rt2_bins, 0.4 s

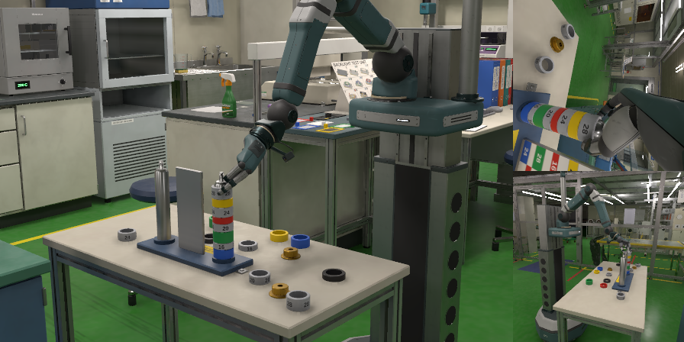R 675 -41 198, 47 -53 -71, 75 66 0, 28, tips 15 16 125, 15 75 125, 7 44 63. Base. Camera 1730 1159 593, -68 -70 -22, -72 70 -1

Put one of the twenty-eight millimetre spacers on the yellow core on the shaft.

0 127 129 128 128 128 128 182 128 119 129 127 137 129 128 128 128 128 128 128
